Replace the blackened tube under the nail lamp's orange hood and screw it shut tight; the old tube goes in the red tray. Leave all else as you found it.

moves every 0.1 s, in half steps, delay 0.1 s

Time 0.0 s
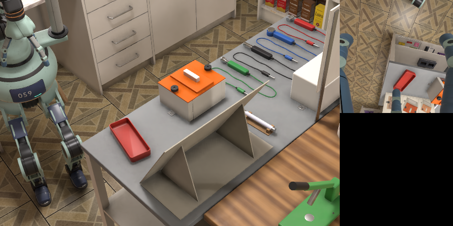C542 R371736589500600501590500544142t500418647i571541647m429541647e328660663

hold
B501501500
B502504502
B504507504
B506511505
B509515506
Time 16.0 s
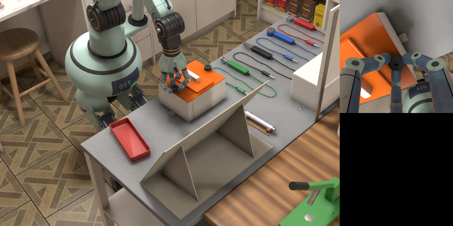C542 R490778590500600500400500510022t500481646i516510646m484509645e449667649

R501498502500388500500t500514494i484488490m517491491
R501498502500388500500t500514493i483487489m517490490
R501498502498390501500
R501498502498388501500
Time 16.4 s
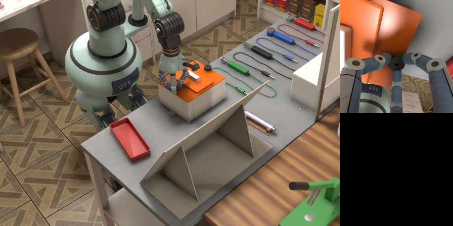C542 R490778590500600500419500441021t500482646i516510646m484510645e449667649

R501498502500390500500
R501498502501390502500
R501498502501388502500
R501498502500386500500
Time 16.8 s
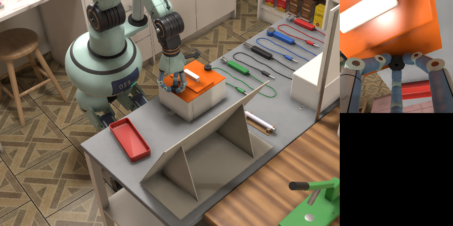C542 R490778590500600500489500401021t500482645i516511646m484510645e449667649

R501498502500388500500t500513494i484486489
R501498502498390501500
R501498502498388501500
R501498502501388502500
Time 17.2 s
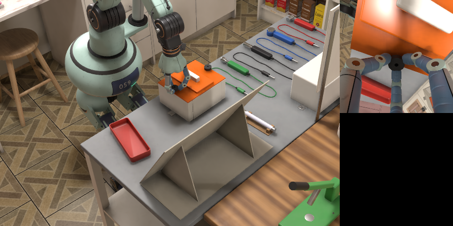C542 R490778590500600500567500426021t500482646i515510646m484509645e449667649

R501498502501390502500
R499498503500388500500i485485490
R499498503500388500500
R499498503499388503500
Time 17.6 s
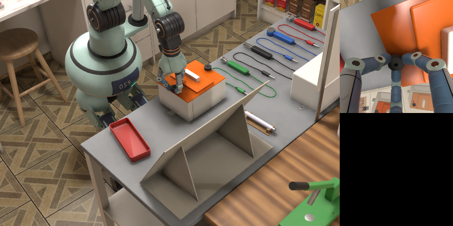C542 R491778590500600500600500500021t500482646i515510646m484509645e449667649

R499498503498390501500
R499498503500390500500
R498498501501388502500
R498498501499390503500
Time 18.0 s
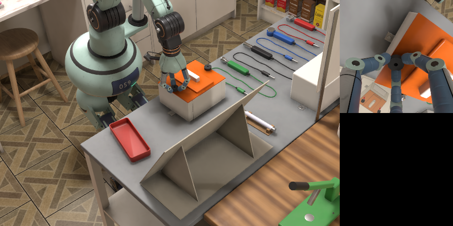C542 R491778590500600500559500581021t500481646i515509646m484509645e449667649

R498498501498390501500t500511495i489490493m514493493
R500498500500388500500t500504499i496496498m505497498
R500498500500396500500t500499500i501501500m499500500
R500498500500436500500t500497500i502501500m497502500
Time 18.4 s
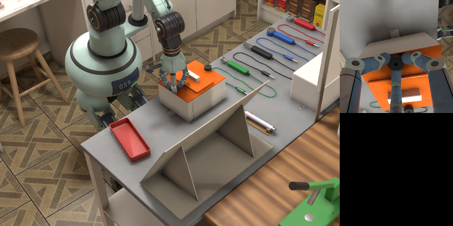C542 R491778590500600500490500600022t500481646i516509646m484509645e449667649

R500500500500476500500t500495500i504502500m496503500
R500500500t500494500i505502500m495504500
Rt500496500i505502500
R500500500500508500500m497501501
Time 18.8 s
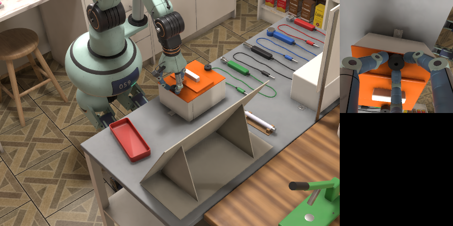C542 R491778590500600500462500593031t500475647i520512646m480512646e449667649

R500500500500546500500
R500500500500588500500
R500500500500606500500
R500500500500610500500
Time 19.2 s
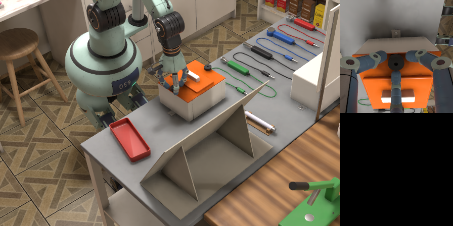C542 R490778590500600500505500600037t500474646i523513646m477513647e449667649

R500500500502612499500m500501500
R500500500501612497500
R500500500499612498500
R500500500500612500500
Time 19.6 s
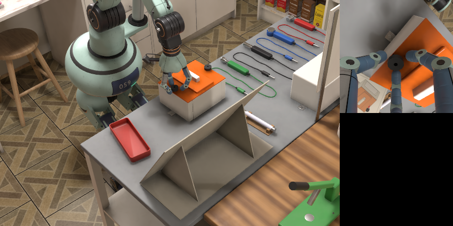C542 R490778590500600500578500563037t500474646i523513646m477513647e448667649

R500500500502610499500
R500500500502612499500
R500500500500610500500
R500500500500612500500
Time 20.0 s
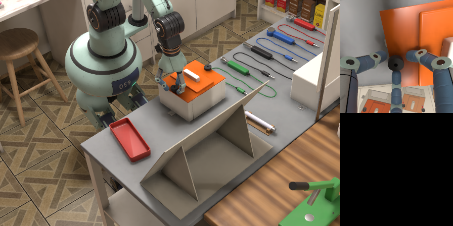C542 R490778590500600500599500485037t500474646i523513646m477514647e449667649

R500500500501610497500
R500500500501608497500
R500500500500610500500
R500500500500610500500
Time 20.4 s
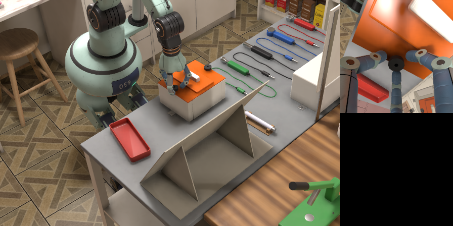C542 R490778590500600500564500423037t500474646i523513646m477514647e448667649

R500500500499610498500
R500500500501610497500
R500500500502610499500
R500500500500608500500
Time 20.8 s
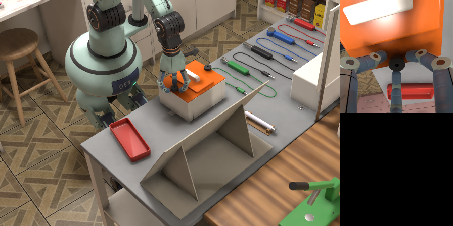C542 R491778590500600500486500401037t500474646i523513646m477514647e448667649

R500500500500612500500
R500500500499610498500
R500500500499610498500
R500500500502612499500
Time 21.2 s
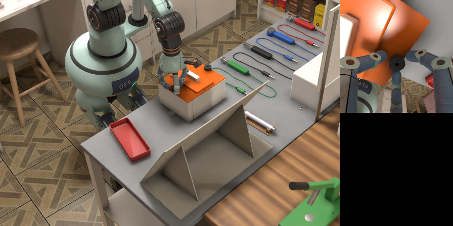C542 R490778590500600500418500443037t500474646i523513646m477514647e449667649

R500500500502610499500
R500500500500612500500t500505500i496498500m504497500
R501500502500610500500
R500500500500604500500t500505500m504497500
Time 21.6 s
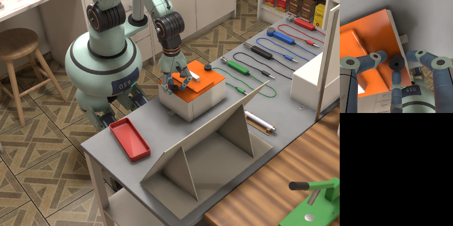C542 R490778590500600500403500522036t500475646i523513646m478513647e449667649

R500500500500568500500t500505500i496498500m505497500
R500500500500520500500i496498500
R500500500500460500500t500501500i499499500m501500500
R498500501500414500500t500506497i493496497m507496496
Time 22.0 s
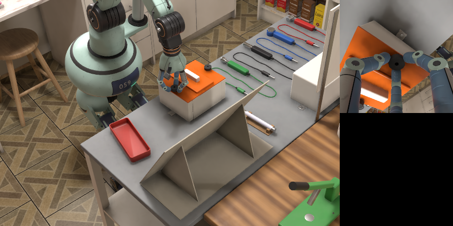C542 R491778590500600500425500566025t500480647i518511647m483510647e449667649

R498500501498392501500t500512494i487491492m515492491
R500500500498390501500t500516492i482488489m520490488
R500498500500390500500
R500498500500388500500t500514493m518491490
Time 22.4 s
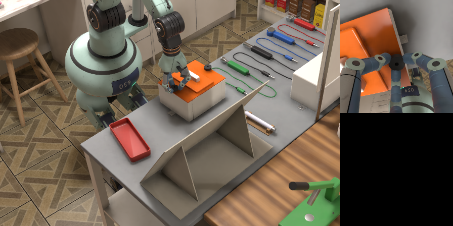C542 R490778590500600500400500499021t500482646i516511646m484508645e448667649

R502498499500390500500
R502498499500390500500i483488490
R502498499498390501500
R503498501498390501500
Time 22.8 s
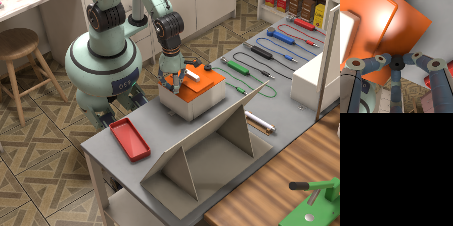C542 R490778590500600500434500425021t500482645i516511646m484508646e448667649

R503498501501390502500
R503498501501390502500t500513494i484486490m519492490
R503498501500388500500
R503498501500388500500
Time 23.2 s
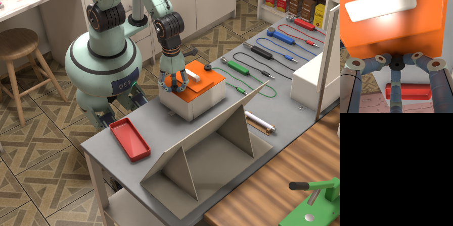C542 R490778590500600500511500401021t500483645i516511646m484508646e449667649

R504498502500390500500
R502498503500390500500
R502498503498388501500m520492489
R502498503499386503500
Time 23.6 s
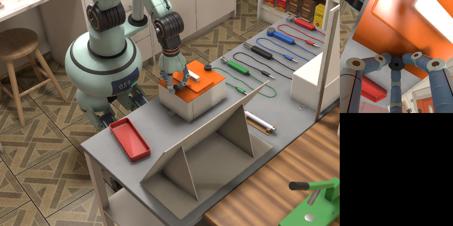C542 R490778590501600500586500449021t500482646i516511646m484508646e448667649

R502498503501386502500
R500498504501388502500
R500498504500388500500
R500498504500388500500
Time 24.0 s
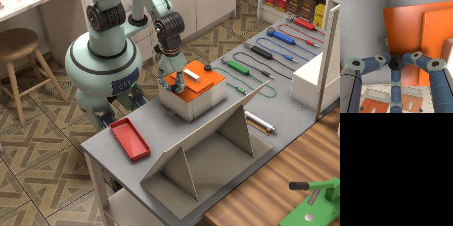C542 R490778589500600500598500521021t500482646i516510646m484508646e449667649

R500498504501390502500
R500498504499388503500
R499498503498388501500
R498498504500390500500t500511495i488490493m515495493
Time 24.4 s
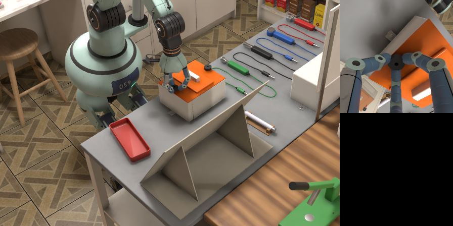C542 R491778590500600500540500592021t500481646i516510646m484508646e449667649

R497498502501390502500t500504498i496497498m505498498
R498498501501396502500t500499500i501501500m499500500
R498498501500436500500t500497500i503502500m497501500
R498500501500478500500t500495500i504502500m496503500
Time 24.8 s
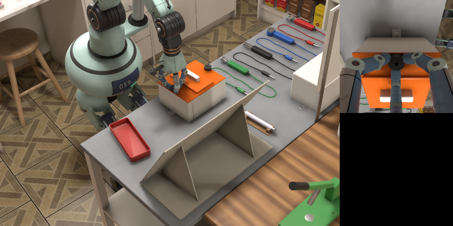C542 R491778590500600500466500594024t500480646i517511646m483508646e449667649

Rt500494500i505502500m495505500
Rm496504500
R500500500500508500500t500498500
R500500500500546500500
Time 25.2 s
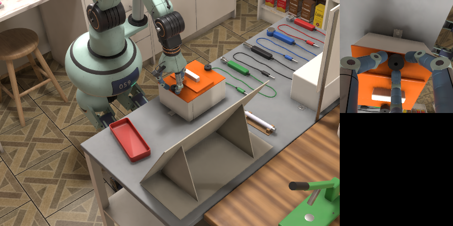C542 R490778590500600500462500592035t500474646i522513646m478512646e449667649

R500500500499588498500
R500500500499608498500
R500500500500610500500
R502500499502610499500
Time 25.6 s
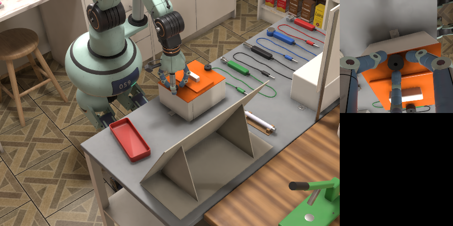C542 R490778590500600500515500599037t500474646i523513646m477513646e448667649

R502500499502612499500
R500500500500610500500
R498500501500610500500
R500500500500612500500
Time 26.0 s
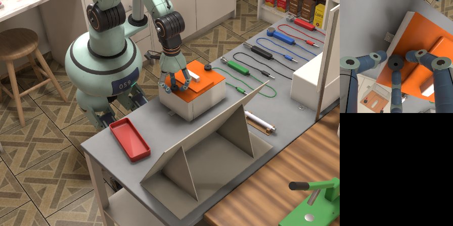C542 R491778590500600500588500547037t500474646i523513646m477513646e449667649

R500500500502612499500
R500500500501610497500
R500500500499608498500
R500500500500610500500
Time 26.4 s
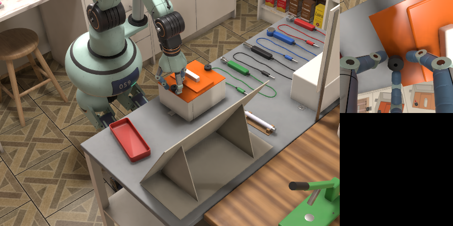C542 R491778590500600500594500466037t500474646i523513646m477513646e448667649

R500500500502612499500
R500500500502610499500
R500500500500610500500
R500500500499610498500
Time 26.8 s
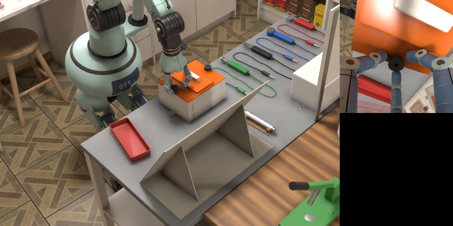C542 R491778590500600501538501407037t500474646i523513646m477513646e449667649

R500500500499610498500
R500500500500610500500
R500500500502612499500
R500500500501610497500
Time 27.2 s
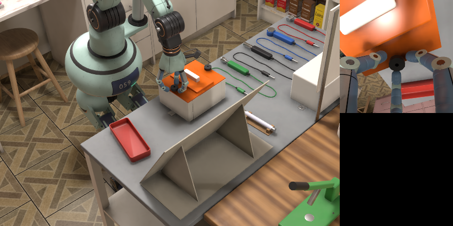C542 R491778590500600500467500406037t500474646i523513646m477513646e449667649

R500500500499612498500
R501500502500612500500
R500500500500612500500
R500500500500612500500
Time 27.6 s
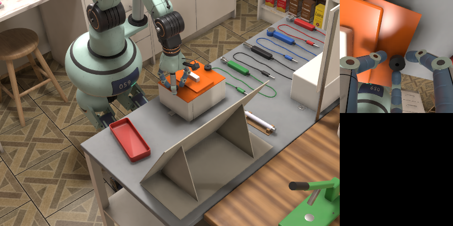C542 R491778590500600500408500461037t500474646i523513646m477513646e448667649

R500500500499610498500t500504500i497498500m503498500
R500500500499610498500
R500498500502602499500t500504500m503498500
R500498500502568499500t500504500i497498500m504498500
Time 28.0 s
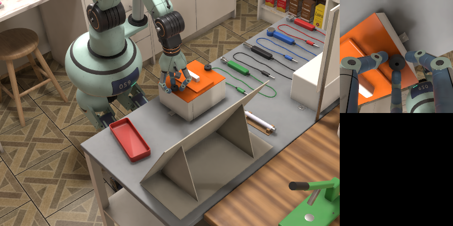C542 R491778590500600500414500551031t500477646i520512646m479512646e448667649

R500500500500520500500t500504500i497498500
R500500500498460501500m504498500
R500500500498412501500t500501500i501500500m500499500
R500500500500392500500t500506498i493496497m507496497
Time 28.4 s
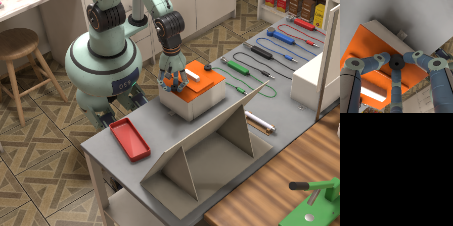C542 R491778590500600500413500549025t500480647i518511646m483510646e448667649

R500500500501388502500t500512494i485490492m515493492
R500500500501390502500t500515492i480487488m519490489
R500500500500388500500i482487489
R500500500500388500500
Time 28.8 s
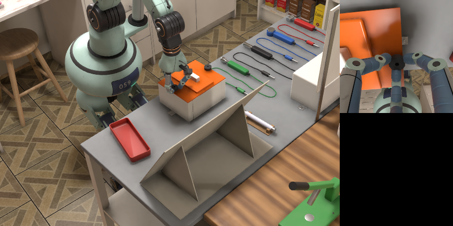C542 R491778590500600500402500478022t500482646i516512646m484509645e449667649

R500498500498390501500
R501498502498388501500m517490490
R503498501500390500500i484486490
R503498501501386502500
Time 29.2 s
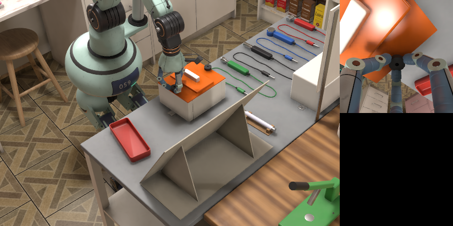C542 R490778590500600500450500413021t500482645i516512645m484509645e448667649

R503498501501388502500
R503498501500388500500
R501498502500390500500
R501498502500390500500
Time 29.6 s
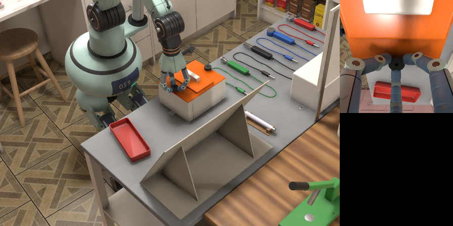C542 R490778590500600500532500405021t500482645i515511645m484508645e448667649

R502498503500388500500
R502498503498390501500
R502498503499388503500i486486490m518492490
R502498503501388502500
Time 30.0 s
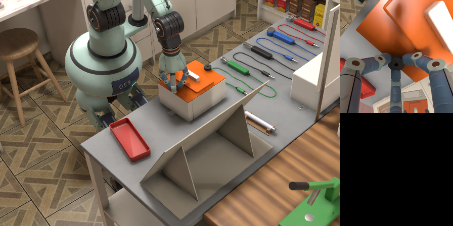C542 R490778590500600500591500459021t500482646i515511645m484508645e448667649

R501498502501390502500
R499498503500388500500
R499498503500388500500
R499498503498388501500
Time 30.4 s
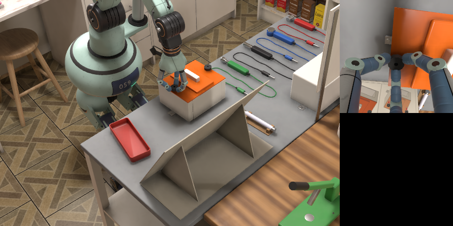C542 R491778590500600500591500541021t500481646i516510645m484508645e449667649

R499498503498390501500
R499498503501390502500
R499498503501388502500t500511495i489490493m513494493
R499498503498388501500t500504498i496496498m504498498
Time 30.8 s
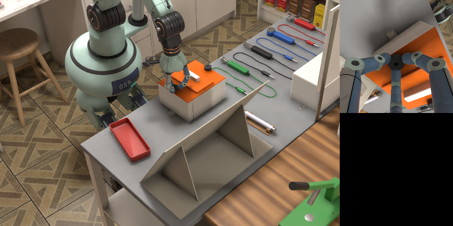C542 R491778590500600500531500595021t500481646i516510645m485508645e449667649

R498498501498396501500t500499500i500501500m499500500
R500500500500436500500t500497500i502502500m497502500
R500500500500478500500t500496500i503502500m496503500
hold
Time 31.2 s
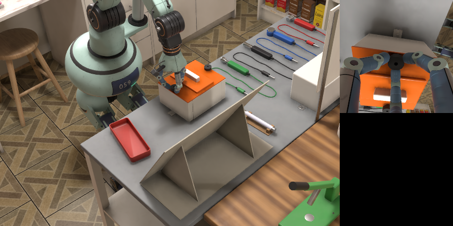C542 R491778590500600500463500593025t500479646i518511646m483508645e448667649

hold
R500500500500546500500t500499500i502501500m498502500
R500500500502592499500t500499501i502501501m498502501
R500500500502608499500t500498500i502501501m498502501
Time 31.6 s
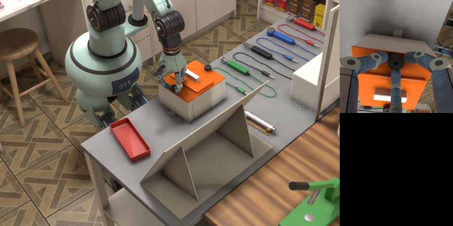C542 R491777590500600500475500597032t500475646i520512646m480511645e448667649

R499500498502612499500
R500500500500612500500t500499500i501500500
R500500500500610500500i501500500
R500500500499610498500
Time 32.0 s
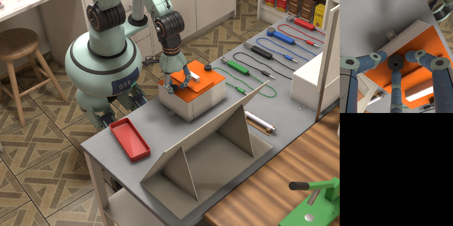C542 R490777590500600500554500584036t500474646i522513647m478513646e448667649

R500500500499612498500
R500500500502610499500
R502500499502610499500
R500500500502612499500
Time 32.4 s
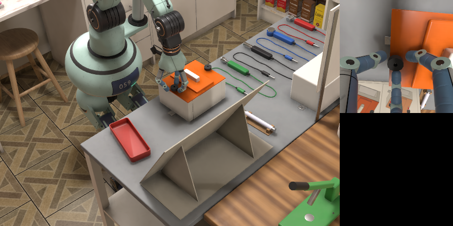C542 R491777590500600500598500518036t500473647i523513646m478513646e448667649

R500500500500610500500
R500500500500612500500
R500500500499610498500
R500500500499612498500
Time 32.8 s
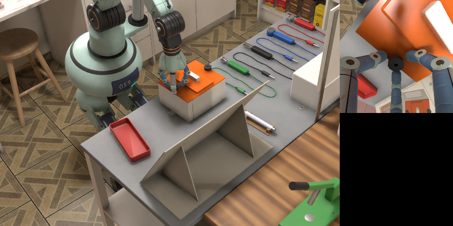C542 R491777590500600500572500430036t500473647i523513646m478513646e448667649

R500500500501610497500t500505500i496498500m504498500
R500500500502608499500
R500500500502602499500t500505500i496498500
R500500500500568500500t500505500i496497500m504498500
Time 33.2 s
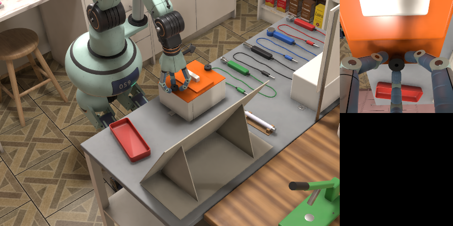C542 R491777590500600500508500400030t500477647i520512647m480512646e448667649

R500500500500520500500t500502499i498498499m502499499
R500500500500464500500t500506497i492495496m508495496
R500500500500422500500t500510495i487492493m513492493
R500500500498404501500t500511495i486492493m515492492
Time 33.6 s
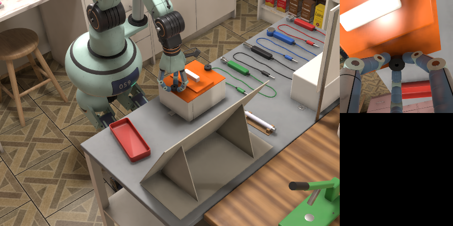C542 R491777590500600500490500400024t500480646i517510646m482510646e449667649

R500498500498398501500t500512495i485491492m517492492
R500498500500400500500t500514494i484490491m519491490
R500498500500398500500i483490490m520491489
R500498500500400500500t500514493
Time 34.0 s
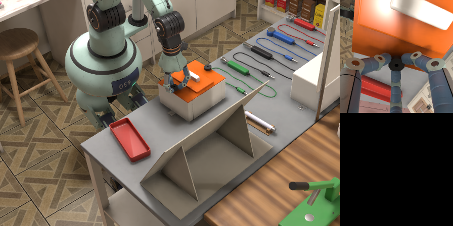C542 R490778590500600500560500420021t500482646i515509645m483509646e448667649

R502498499499400503500
R503498501499398503500
R503498501500398500500
R503498501500400500500
